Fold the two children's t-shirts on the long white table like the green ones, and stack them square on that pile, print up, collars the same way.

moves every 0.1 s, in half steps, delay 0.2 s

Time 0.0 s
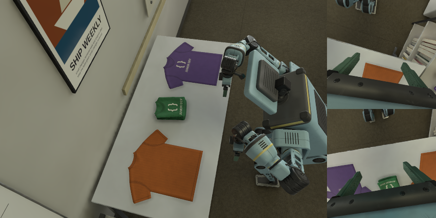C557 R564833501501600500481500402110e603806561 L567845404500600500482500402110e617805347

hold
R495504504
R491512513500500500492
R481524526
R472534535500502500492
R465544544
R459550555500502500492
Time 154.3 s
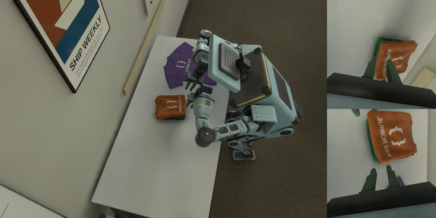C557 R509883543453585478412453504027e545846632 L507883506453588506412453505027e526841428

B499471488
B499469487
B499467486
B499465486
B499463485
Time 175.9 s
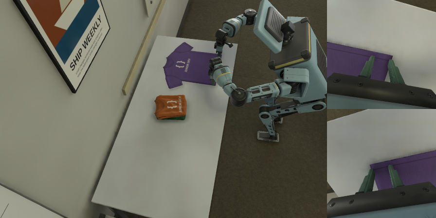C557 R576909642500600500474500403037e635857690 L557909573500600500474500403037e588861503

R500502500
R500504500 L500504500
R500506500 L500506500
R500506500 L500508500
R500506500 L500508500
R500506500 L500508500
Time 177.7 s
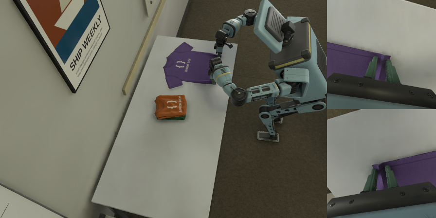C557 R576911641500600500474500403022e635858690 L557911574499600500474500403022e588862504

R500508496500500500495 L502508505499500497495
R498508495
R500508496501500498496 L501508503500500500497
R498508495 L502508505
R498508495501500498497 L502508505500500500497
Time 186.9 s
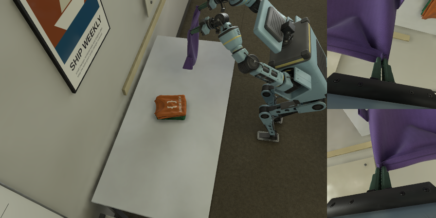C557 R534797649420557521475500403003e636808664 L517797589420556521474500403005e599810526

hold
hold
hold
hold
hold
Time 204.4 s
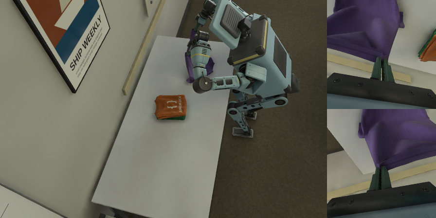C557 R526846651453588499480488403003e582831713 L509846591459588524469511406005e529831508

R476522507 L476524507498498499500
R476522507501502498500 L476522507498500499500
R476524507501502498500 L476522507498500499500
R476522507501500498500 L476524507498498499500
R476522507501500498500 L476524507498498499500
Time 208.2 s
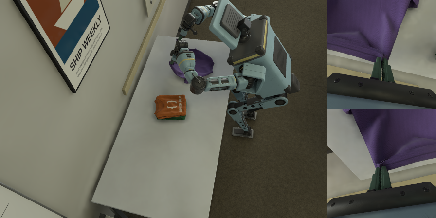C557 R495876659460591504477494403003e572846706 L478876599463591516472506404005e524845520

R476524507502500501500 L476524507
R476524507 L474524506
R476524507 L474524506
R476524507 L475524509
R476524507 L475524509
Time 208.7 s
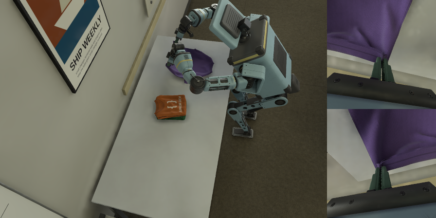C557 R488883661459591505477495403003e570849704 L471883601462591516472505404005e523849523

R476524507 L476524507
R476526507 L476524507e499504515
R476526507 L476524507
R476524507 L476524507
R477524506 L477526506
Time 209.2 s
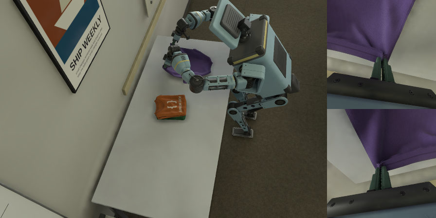C557 R482890663459591505477495403003e568852700 L464889603462591516472505404005e522851527

R476526507 L476524507
R477526508 L476526507
R478526506 L477528508
R477526506 L478526506
R477526506 L478524506
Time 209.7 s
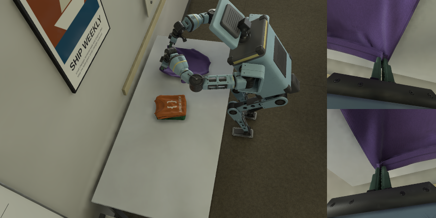C557 R476896665460591505477495403003e566854697 L459896604462591516472505404005e522854531

R478526506 L478526506501500503500
R481526506501502503500 L479526505
R484522505 L483522507
R486518504502500501500 L485518506
R488516505 L486516504
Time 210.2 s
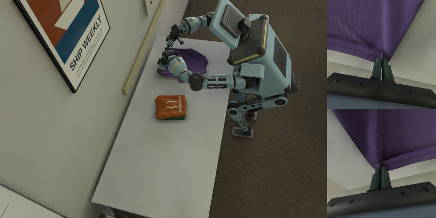C557 R470904666459591505476495403003e563858692 L453904606461591516472505404005e522858537

R490514501 L489514503
R492510502 L494510503
R495508502 L495506502
R497504501
hold
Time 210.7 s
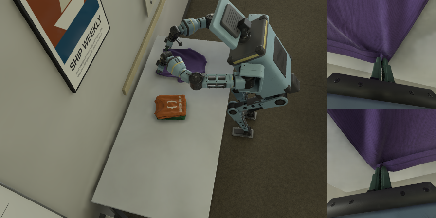C557 R467907667459591505476495403003e562859689 L450907607461591516472505404005e523859540

hold
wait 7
R500500504499500502516 L497500496502500501515
R498500508501500503527 L493500492501500503526
R494496515503500504500 L486498488500498504500
R491492520503500506506 L483494486502500505512
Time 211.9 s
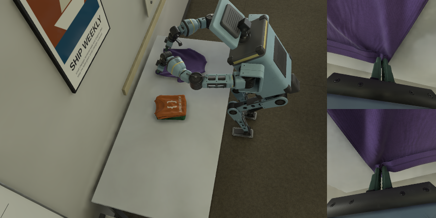C557 R467907667458591505476495403013e562860690 L450907606461591516472505404008e523860540

R496480520500504504500 L487480486500504504500
R503470511496508503503 L499468490496508503500e498476487
R512458502494510499500 L509458491495510502500
R520456502492512498500 L516456488493512501503
R523462503493518496500 L519466485490518497500
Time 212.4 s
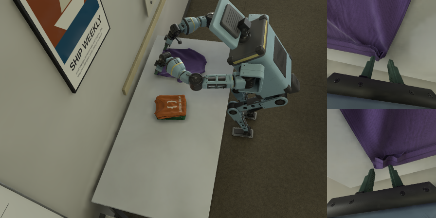C557 R466902671455589507473493404036e564857693 L447902603458589517469503405034e522856536

R525480504490524493500 L520478484488524496500
R528488504489528492500 L523486483487526495500
R532488504490528493500 L525488484487526495500
R535488503490526493500 L529490484487526495500
R538490502490526493503 L531490480487524495500
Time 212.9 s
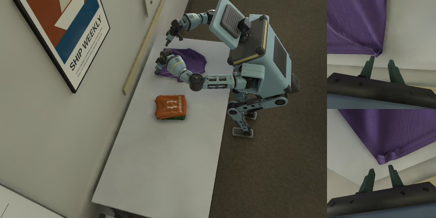C557 R473895672461592508453488412036e565854696 L453895599464592515450495413037e522852531

R538492502490526490500 L531492480485524494500
R540494501490526490500 L534492480485526494503
R540494501490528493500 L536496481487526495500
R540496501490528493500 L536496481488526493500
R539498499489526492500 L534498480488526493500
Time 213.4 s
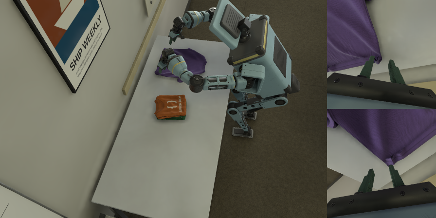C557 R482892673470595508434485426039e568853700 L461892594471595512433489427040e522851527

R541500500489526492500 L534498480487524495500e502488483
R539500499491526491500 L534500480487524495500e503488481
R539500499493528492500 L536498481489526494500
R539502499493528492500 L536504481491528491500
R539500499493528492500 L533500481493528492500
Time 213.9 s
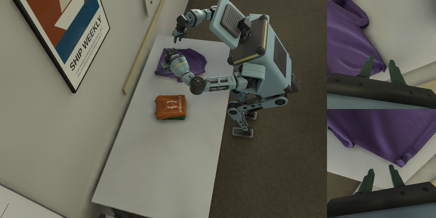C557 R495891673479598506415485449039e572854706 L471891589479598506415485449040e523849520

R539502499493528492500 L536502481493528492500
R540502497494528490500 L536502481493528492500
R540502497494528490500 L537502482494528490500
R541502495493526492500 L535502482496528491500
R540502497495526493500 L535502482495526493500
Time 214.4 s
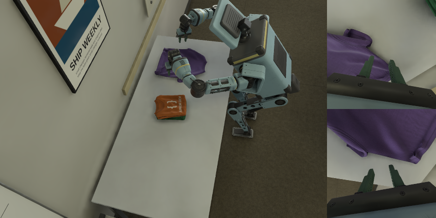C557 R506892673489599505404490475039e575855710 L481892584489599504404490474040e524849514

R538502498495526493500e513492514 L533502481495524493500
R533502497495522493500e513482514 L531504485495522493500
R529502497497520494500e515486515 L526504485494520494500
R525504495497516494500 L523504487496516495500e502494492
R520502497496512495500 L518502492497514496500
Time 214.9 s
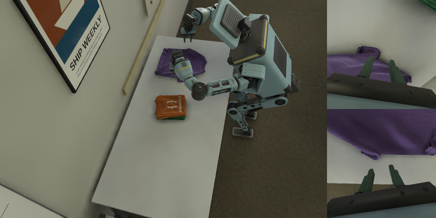C557 R515892672495600502400495496039e579854714 L489892580496600502400496496040e525850510

R515500497497510496500 L515500494499510497500
R512502499499508497500 L510502494499506497500
L505500496499504497500
hold
hold
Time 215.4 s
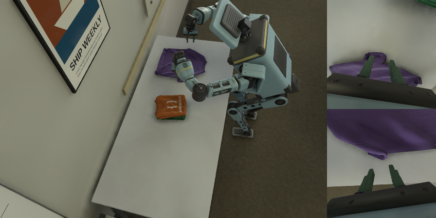C557 R520893671499600500400499509039e581854716 L494893577499600500400499508040e526849508

R501500498498502499500
R503500499497506501500 L502500501500498500500
R504502497496510500500 L504502502503496499500
R505502498494514499497 L504502502503494499497
R506504497494516499500 L504504500504494497500
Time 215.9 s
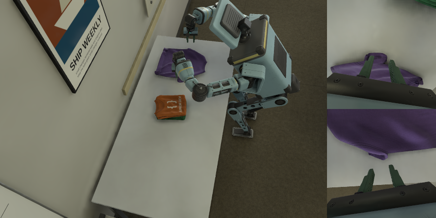C557 R521893671499600499401499512039e581854716 L494893578500600501400500507040e526850508

R505506496493518501500 L506504501505494498500
R505506496491520500500 L506506501505492498500
R505506496491522500500 L505508503505492498497
R504510497491522500500 L507510504505492498500
R504512497491522500496 L507512504505492498500
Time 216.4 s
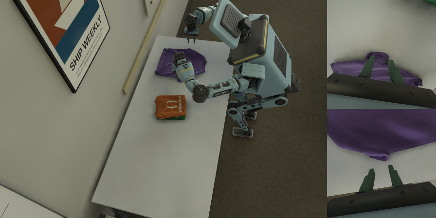C557 R522894670499600492404502528036e583856718 L496894578501600505400501501034e527851506

R502512496491520500500 L504512505505494498500
R500512496491520500500 L504514505505494496497
R502514496491522500500 L506514506505492496500
R502516496493522501497 L505514507505492498500
R499516497493518501500 L505516507505494498500
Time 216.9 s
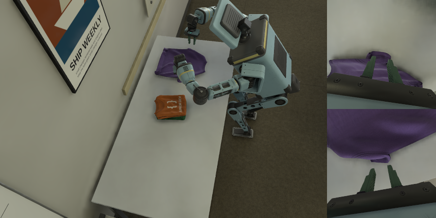C557 R523897669498599485411505545032e586859720 L497897579503600509400503495031e527853504

R497518496493514501500 L504518505504494497497
R497524496496510500500 L504524505
R498528495498504499497 L503528506
R497530494 L503530506
R496526495 L503526506
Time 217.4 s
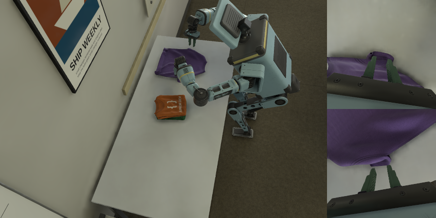C557 R523903668495598480419508558026e588863721 L499903581504599513401505489028e528857504

R497520496 L503520504
R499514497 L501514503500500500497
L501508503
L500502500500500500496
L500500500
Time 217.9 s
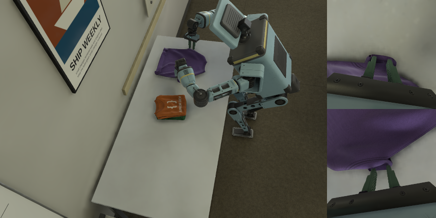C557 R522908667495598479419508558026e588865720 L499908582504599513401505489025e527860504

L500500500500500500503
hold
hold
hold
R498502499
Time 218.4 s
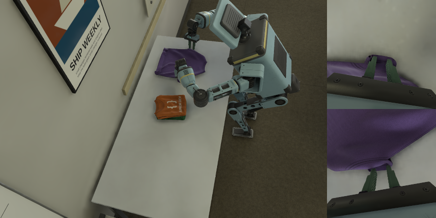C557 R522908667495598479419508558026e588865720 L499909582504599513401505489026e527860504

L500502500
R500504500 L500504500
R500504500 L500504500
R500504500 L500504500
R501504498 L499504502
R501504498 L499504502
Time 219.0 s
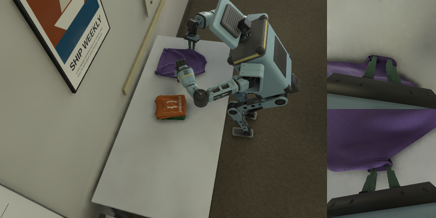C557 R522909667495598479419508558026e588866720 L499909582504599513401505489026e528860504

R498504499 L502504501
R498504499 L502504501
L500504500
R500504500 L500504500
R500504500 L500504500
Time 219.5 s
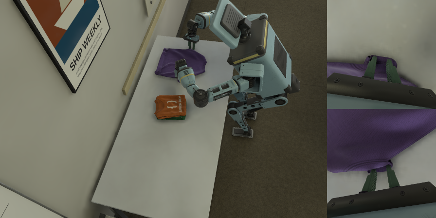C557 R522910667495598480419508558026e587866720 L499910582504599513401505489026e527861505

hold
L500504500500500500500
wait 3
R500504500500498500500
R502504501 L499504497500504500500
R502504501502496501500 L500504496500506500500
R503504504502492501500 L500506496500508500500
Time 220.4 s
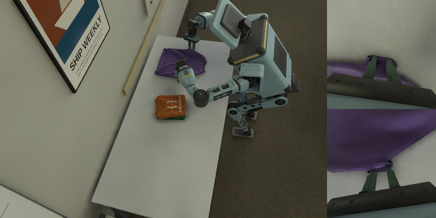C557 R522910667494598480418507557026e588866720 L499910582503599513401504490026e528861504

R503504506503490499500 L499504493499510502500
R504504509503488499500 L499504488497512501500
R504504509502486501500 L500506487497514501500
R506504510504484502500 L500506487499516502500
R506506510504484502500 L500504487499518502500
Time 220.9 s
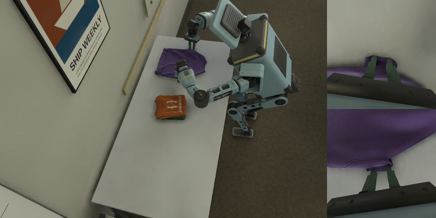C557 R522910668495598481414505550026e588866720 L499910581503599512400503499026e528861503

R506506510504482502500 L499506486499518502500
R508504511504482502500 L499506488499518502500
R508506511504482500500 L500506487497518501500
R506506510504482500500 L500506487497518501500
R506504510504482500500 L499506486499518502500
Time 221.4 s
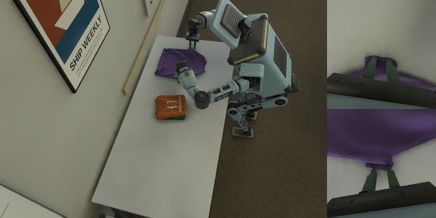C557 R524910671495599484406501534026e590866722 L499911577503599511401501517026e529861501

R506504510504484502500 L500506487498518504500
R506506510504484502500 L500506487496518503500
R506506510504482500500 L500506487497518501500
R506504510505482498500 L500506487497518501500
R507506513504482500500 L500506487496518503500
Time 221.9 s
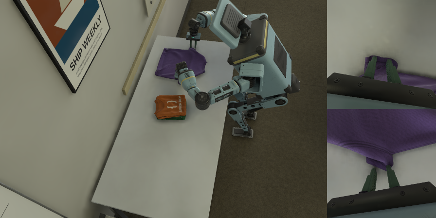C557 R525911673496599486402498519026e591865723 L499911574503599510405499533026e530861499

R507506513504482500500 L499506488496518503500
R508506511504482500500 L501506489496518503500
R507504513504482500500 L501506489498518504500
R506506515504484500500 L501504489499518502500
R507506513504484500500 L501506489497516501500
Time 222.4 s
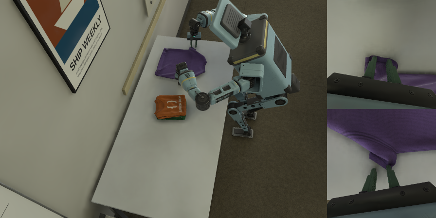C557 R527911675497599488400497502026e592865723 L500911571502600507412498548026e530860498

R507504513504486500500 L500506491497514501500
R505504512504488500500 L500504491497512501500
R503504511504490500500 L499504493499510502500
R502504508502492501500 L500506496499508502500
R502504505502494501500
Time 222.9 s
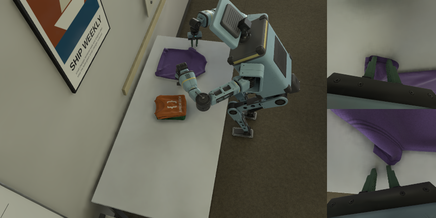C557 R528911677498600491401497490026e592864724 L500910569502600506419498558026e531860496

hold
L499506497500502500500
hold
hold
R499500502500504500500
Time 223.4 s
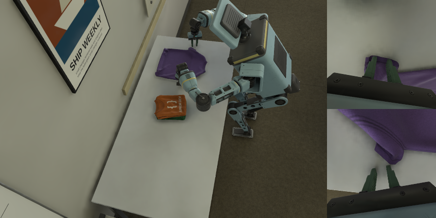C557 R528911677498600491401496487026e593864724 L500910569502600506420498560026e531860496

R499500502501506498500
R499498502503510499500
R498492499503514499497
R497488496501516498500
R496488495501520498500
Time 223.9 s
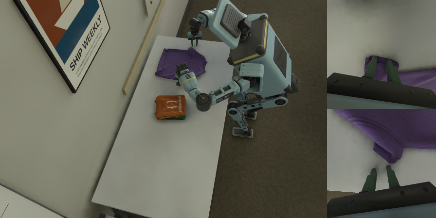C557 R528910677498600493400497495023e592864724 L500910569502600506420498560026e531860496

R498490495502524496500
R498492495504524497500
R497494494504524497500
R497498494501524498500
R498500495501526498500
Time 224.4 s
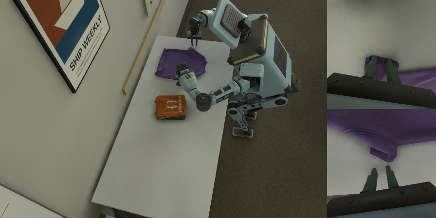C557 R528907676498600495401499514023e590863723 L500910569502600506420498560026e531860496

R498500495501526498497
R499500493500524500500
R498500495500524500500
R498502495501524498500
R498502492501524498500
